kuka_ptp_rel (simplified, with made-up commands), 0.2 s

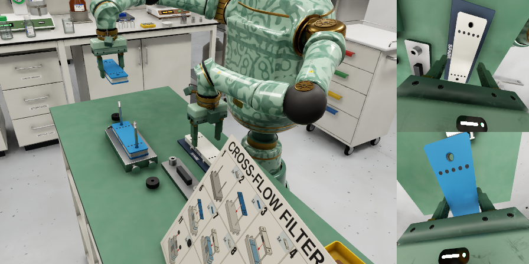R joints 109 38 -105 84 -110 101 -77, 538 -233 173, -1 1 -100, 100 -1 -1, 58. L joints 82 41 -91 122 110 -106 25, 371 145 62, 0 1 -100, -100 1 0, 71. Torso joints 372. Base. Camera 819 850 591, -44 -74 -52, -87 49 3

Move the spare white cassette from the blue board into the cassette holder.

R: PTP_REL {A1 -0.02, A2 0.06, A3 0.00, A4 -0.03, A5 0.01, A6 -0.03, A7 -0.07}
R: GRIP(47.6)
L: PTP_REL {A1 -1.16, A2 -0.13, A3 -0.26, A4 -0.57, A5 -1.59, A6 0.67, A7 -0.63}
